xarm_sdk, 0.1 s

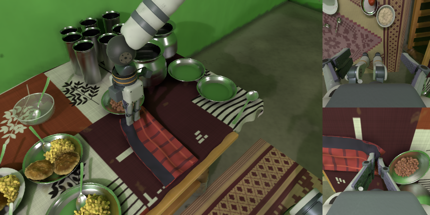R 342 -582 68, 1 -1 -100, 12 -99 1, 7. L 337 -65 130, 0 0 -100, 0 -100 0, 120. Camera 553 -131 612, -40 -56 -72, -80 60 -2
right.set_servo_cartesian([342.2, -582.3, 67.6, 179.2, -0.4, 7.1])
right.set_gripper_position(48)
left.set_servo_cartesian([337.2, -65.0, 130.4, -180.0, 0.1, 0.0])
left.set_gripper_position(850)

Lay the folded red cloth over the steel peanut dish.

right.set_servo_cartesian([338.7, -578.8, 82.6, 178.5, -0.5, 7.7])
right.set_gripper_position(3)
left.set_servo_cartesian([337.3, -65.1, 130.5, -180.0, 0.1, 0.0])
